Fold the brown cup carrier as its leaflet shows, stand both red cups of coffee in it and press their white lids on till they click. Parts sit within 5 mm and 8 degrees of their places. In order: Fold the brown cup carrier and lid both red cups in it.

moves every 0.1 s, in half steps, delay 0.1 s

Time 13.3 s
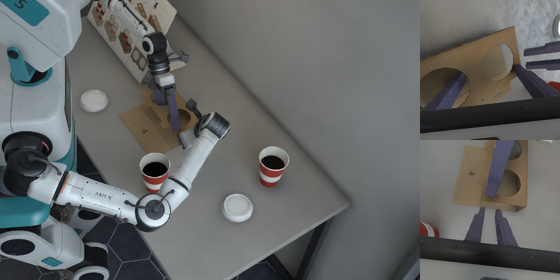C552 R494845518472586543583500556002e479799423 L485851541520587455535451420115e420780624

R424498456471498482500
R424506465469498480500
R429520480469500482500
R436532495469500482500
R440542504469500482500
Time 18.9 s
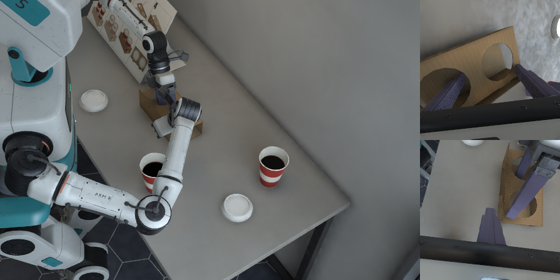C552 R481836520473587542584499555000e480795420 L485849541520586454535450421116e417779625

R560468477499526502540 L483422539
R582480479501534502540 L483416539500502500500
R590484479500538500540 L486420517502506499500
R590484479499540498540e500494492 L491430490506512500500e515470495
R590484479500540500540e498490488 L495452462510520499500
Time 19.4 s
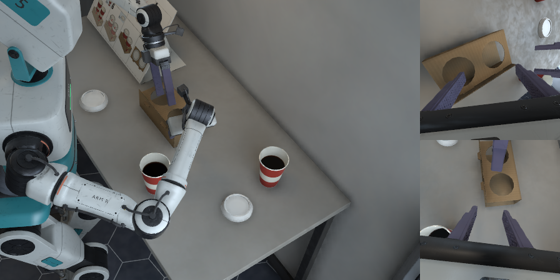C552 R500829513485587548596501528080e480791415 L481828549520586454532450420116e411772628

R590486479500538500527 L495474443515528500500
R592484478499538498500 L494486433516532499500
R589486477499538498500 L495488430516532497500
R589486477499538498500 L495488428516532497500
R589488477500540500500 L495488428516534497500
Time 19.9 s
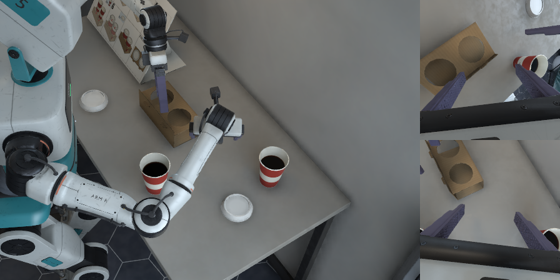C552 R524824507503587550600501492116e480786415 L479822532510592463508462408116e432766617

R591490476500540500500 L495492428516534497500e573466432
R589492477499538498500 L497494428516532497500e569466425
R589494475499538498500 L495498430518532497500
R589494475499538498500 L495502430516534497500
R587492476499538498500 L497502430516534497500
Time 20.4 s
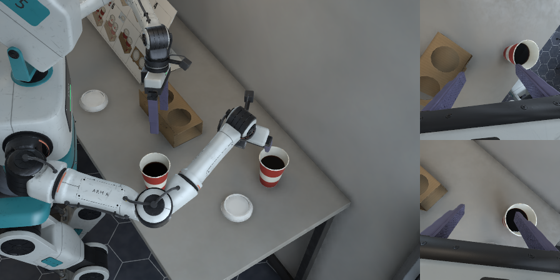C552 R549822501520587545590501457116e482782421 L478820513502597477478478405116e450759596

R581492477499536498500 L497502430516532497500
R564496483499528498500 L497502430516532497500
R543496489499518498500 L497504430516534497500
R521498494499510498500 L498504432516532497500
L497502436515530495500
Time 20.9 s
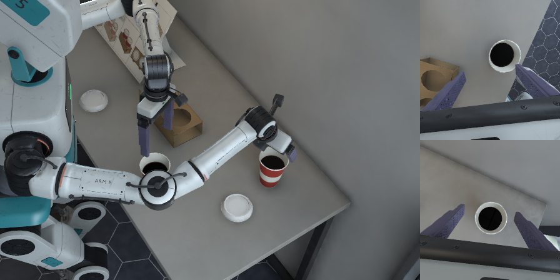C552 R565820496531587538577501436116e484778429 L477821494498600492448493415116e461756569

L497500451511524496500e507486427
L498500467506514498500
L500502485502506499500
hold
hold
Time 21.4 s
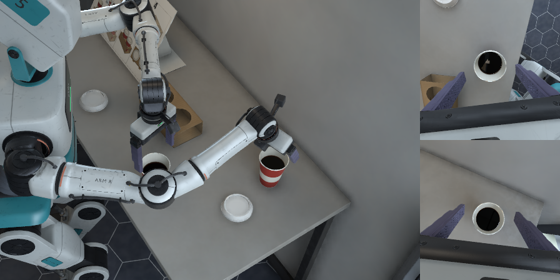C552 R566820496532587538576500435116e484778429 L477821484499600500436500423116e462754558

hold
L500518500
L500540500
L500556500
L501560498499500498467
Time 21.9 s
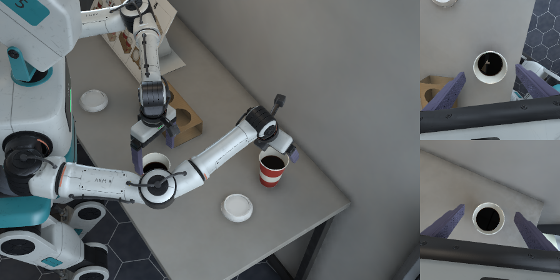C552 R566820496532587538576500435116e484778429 L477827484500600500436500423116e463758558

L499550498
L500534500
L500516500
hold
hold
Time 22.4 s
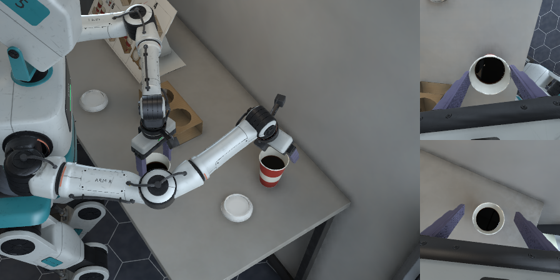C552 R566820496532587538576500435116e484778429 L477836484500600500436500423087e463762558

L500502500
hold
hold
L500502500500502500497
hold
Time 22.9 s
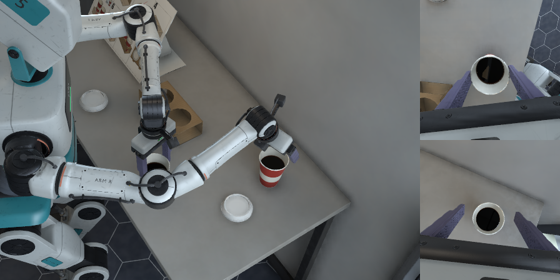C552 R566820496532587538576500435116e484778429 L477836484500600500436500423084e463762558

hold
hold
hold
hold
hold
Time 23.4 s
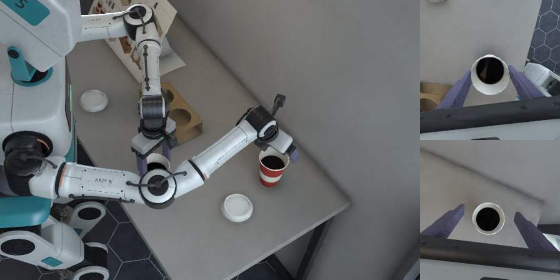C552 R566820496532587538576500435116e484778429 L477836484500600500435500424082e463762558

L500500500500500500497
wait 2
L500492500
L501478502500500500497
L500460508e495474510
L500444519e491464519
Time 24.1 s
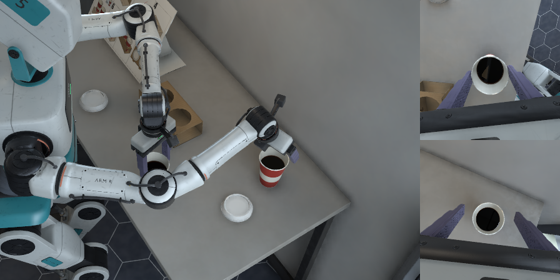C552 R566820496532587538576500435116e484778429 L477832485500600500435500424080e463760559

L501434537
L502436560500500500497
L501440579
L500444590
L500452596
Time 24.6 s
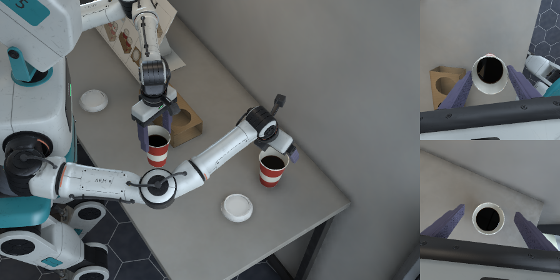C552 R566820496532587538576500435116e484778429 L477816502501600499435500424079e458752575

L499464601e464488586
L501476604e459496586
L502490608e455506585
L502498608e452514582
L502502608e448516577
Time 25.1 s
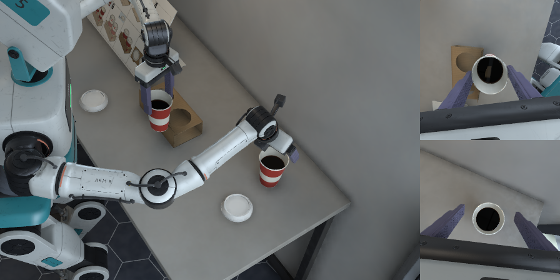C552 R566820496532587538576500435116e484778429 L477810531501600499435500424078e446753599

L501500606e444514569
L501500604
R500500500 L501500594
L501500579
L499500559
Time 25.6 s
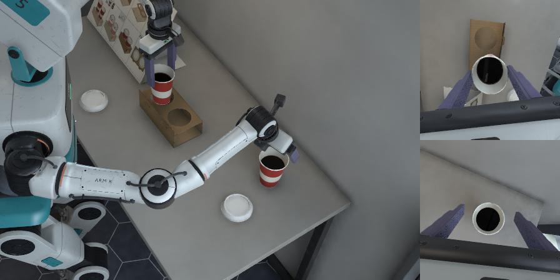C552 R566820496532587538576500435116e484778429 L478811557501600499435500424078e432758615

L500500540
L501500523
L500498508
hold
hold
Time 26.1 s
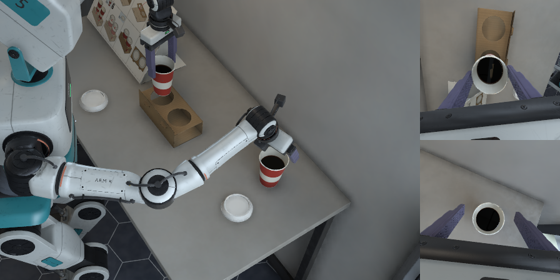C552 R566821496532587538576500435116e484778429 L478811563500600500435500424078e428759618

L500498500
L500500500
L500512500
L498526501
L498538501501498502500
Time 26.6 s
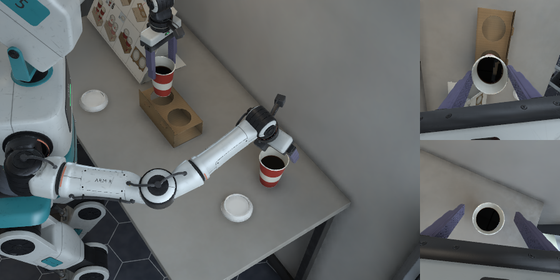C552 R566820496532587538576500435116e484778429 L478813563500600500435500424078e428759618

L499548498e499516504
L499554498e497514505
L500554500
L498550501
L500544500
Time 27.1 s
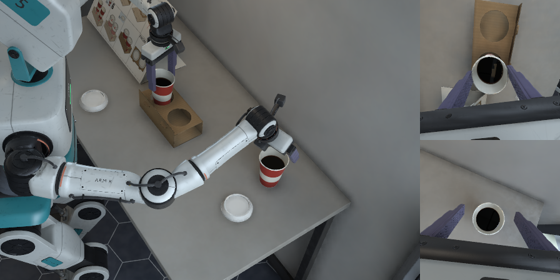C552 R566820496532587538576500435116e484778429 L477828563500600500436500423078e428765619

L500532500
L500522500
L500516500
L498516501500500500531
hold
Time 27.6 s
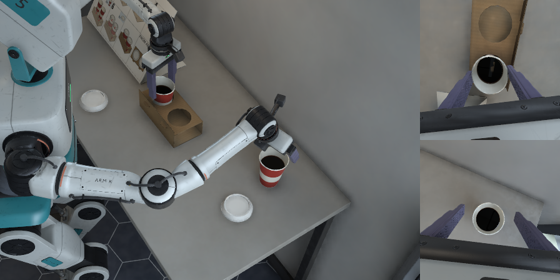C552 R566821496532587538576500435116e484778429 L477835563500600500436500423078e428768620

L500502500
hold
hold
hold
hold
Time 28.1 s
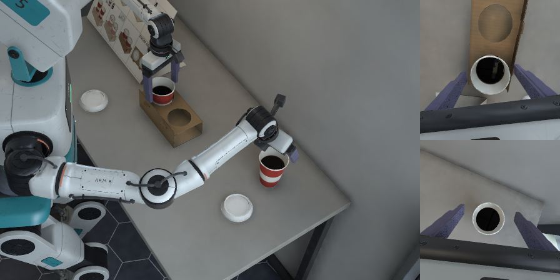C552 R566821496532587538576500435116e484778429 L477836563500600500436500423109e428768620

hold
L500480500
L500458500500500500512
L494444502
L483440507
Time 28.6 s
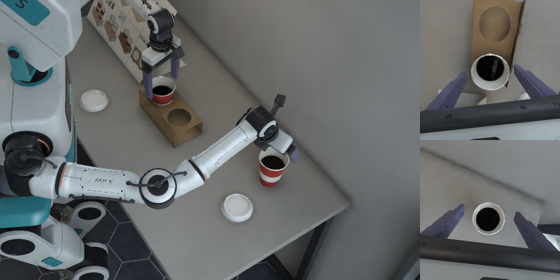C552 R566821496532587538576500435116e484778429 L477828563500600500436500423109e428766620

L460458521
R500502500 L437482534e440494531
R501518502 L421498543
R502538501 L412502546
R502556501 L412504546
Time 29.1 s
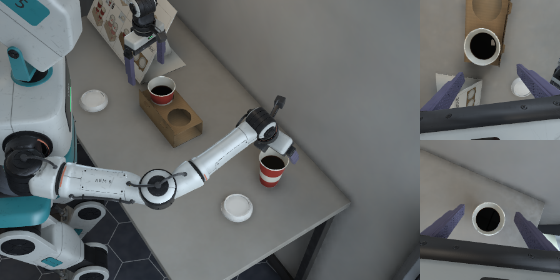C552 R566825496532587538576500435116e484780429 L460823572500600500436500423121e410766628

R502562499499500498467 L419502542
R502550499 L438502531
R500534500 L458502521
R500518500 L480500510
L495500504
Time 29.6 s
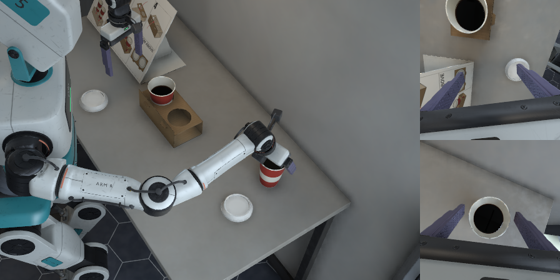C552 R566836496532587538576500435099e483786428 L445823579500600500436500423121e393769632

hold
hold
hold
hold
R500500500500500500497
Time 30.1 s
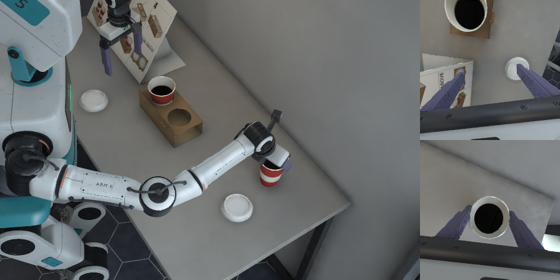C552 R566836496532587538576500435083e483785428 L445823579500600500436500423121e393769631

hold
hold
hold
R500500500500500500497
hold
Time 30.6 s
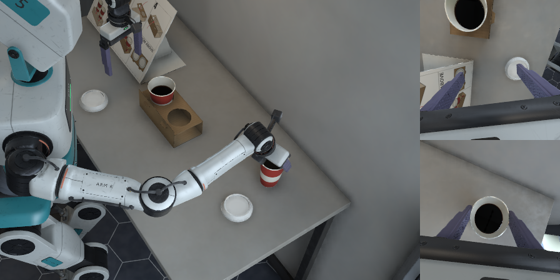C552 R566836496532587538576500435081e483785428 L445823579500600500436500423121e393769631

hold
R500498500500498500497
R500492500
R500478500
R494462506
